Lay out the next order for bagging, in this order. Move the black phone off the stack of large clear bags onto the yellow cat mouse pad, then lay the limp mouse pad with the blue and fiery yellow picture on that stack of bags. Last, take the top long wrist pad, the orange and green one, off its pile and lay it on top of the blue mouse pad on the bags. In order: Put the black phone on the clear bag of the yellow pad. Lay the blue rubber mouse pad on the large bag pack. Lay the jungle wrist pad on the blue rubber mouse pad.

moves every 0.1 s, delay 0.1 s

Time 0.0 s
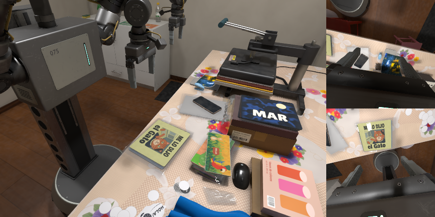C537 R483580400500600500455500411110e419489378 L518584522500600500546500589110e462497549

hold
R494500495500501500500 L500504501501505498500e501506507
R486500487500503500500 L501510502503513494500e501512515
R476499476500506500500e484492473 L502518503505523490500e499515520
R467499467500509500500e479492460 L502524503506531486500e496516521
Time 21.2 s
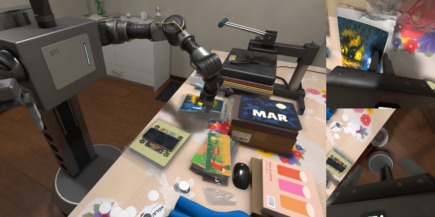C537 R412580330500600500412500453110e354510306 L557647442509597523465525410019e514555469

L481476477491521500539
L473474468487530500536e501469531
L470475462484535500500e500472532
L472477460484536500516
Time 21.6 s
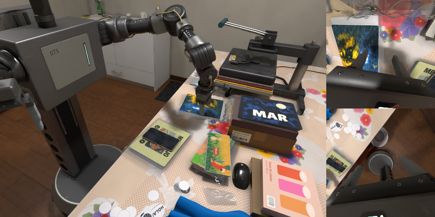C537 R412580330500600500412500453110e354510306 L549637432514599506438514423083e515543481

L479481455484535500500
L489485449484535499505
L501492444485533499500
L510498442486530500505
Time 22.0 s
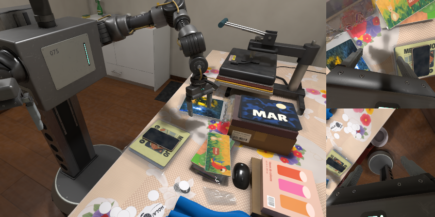C537 R412580330500600500412500453110e354511306 L542630417513598482412503453098e514540484

L517502441487528500500
L520504442488527500505
L522505443488527499500
L521506445488525499503
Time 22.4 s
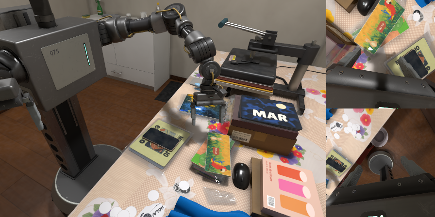C537 R412580330500600500412500453110e354511306 L547630395501593462401498490108e514547473

L518513453489522499500
L514520462491518499500
L508524476494511499500e480549460
L504522488497505499500e486536479
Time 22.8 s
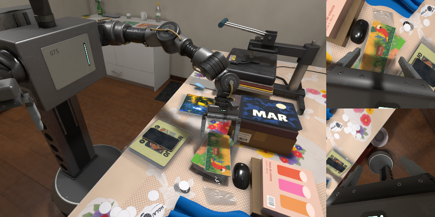C537 R412580330500600500412500453110e354510306 L554634377489587451402499520110e507563451

L502514497e496517493
Le498507498
hold
L500501500
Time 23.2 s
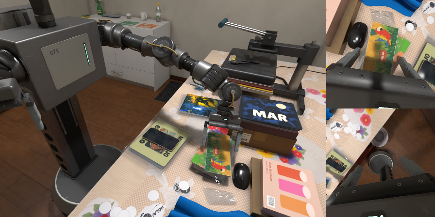C537 R412580330500600500412500453110e354510306 L555640374487586450403500525110e504572446

hold
hold
L501500500
L502502499
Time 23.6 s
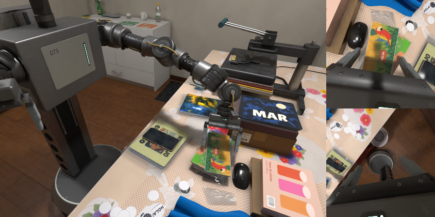C537 R412580330500600500412500453110e354510306 L555641374487586450403500525110e504572446

L502505498
L503506498501501500500
L502505498
L501505499
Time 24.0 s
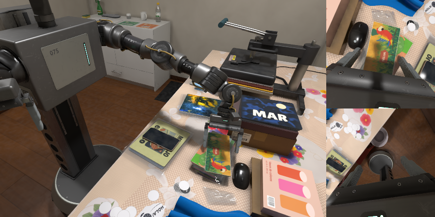C537 R412580330500600500412500453110e354510306 L556642373487586450403500525110e502577443

L500505499
L500506501e502504503
L500506501e502500504
L500505501e503499504
